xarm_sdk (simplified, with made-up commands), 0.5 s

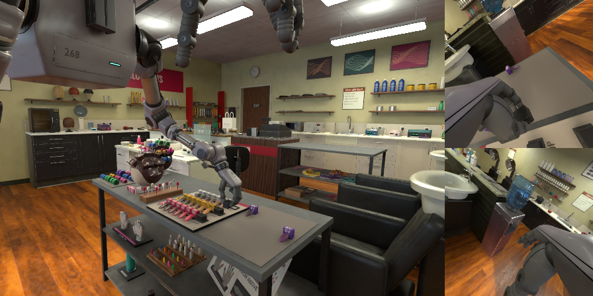R 541 -209 504, 6 12 -99, 100 3 7, 96, tips 15 -12 123, 26 105 124, 5 106 125, -16 106 122, -40 102 103. L 276 438 81, -10 -4 -99, -99 14 9, 21, tips 14 -29 124, 22 -65 125, 5 -65 125, -12 -42 56, -28 -40 51. Base. Camera 639 -451 431, -40 91 -13, 91 41 1
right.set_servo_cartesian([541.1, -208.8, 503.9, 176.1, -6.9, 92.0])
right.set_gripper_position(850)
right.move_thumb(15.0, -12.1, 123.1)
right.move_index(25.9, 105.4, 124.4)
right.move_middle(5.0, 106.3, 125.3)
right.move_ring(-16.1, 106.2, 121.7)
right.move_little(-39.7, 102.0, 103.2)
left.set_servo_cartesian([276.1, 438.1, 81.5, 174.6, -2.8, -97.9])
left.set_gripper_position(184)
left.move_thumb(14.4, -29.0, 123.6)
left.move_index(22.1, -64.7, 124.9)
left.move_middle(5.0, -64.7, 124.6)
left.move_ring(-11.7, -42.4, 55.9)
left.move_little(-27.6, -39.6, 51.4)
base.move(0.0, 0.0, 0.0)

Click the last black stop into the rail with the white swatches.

right.set_servo_cartesian([541.0, -208.9, 503.8, 176.1, -6.8, 92.0])
left.set_servo_cartesian([268.2, 502.0, 80.1, 172.7, -3.0, -55.2])
left.set_gripper_position(52)
left.move_thumb(18.7, -62.3, 109.1)
left.move_index(20.1, -45.9, 118.0)
left.move_middle(5.0, -46.7, 116.5)
left.move_ring(-11.6, -42.0, 56.1)
left.move_little(-27.4, -39.7, 51.3)
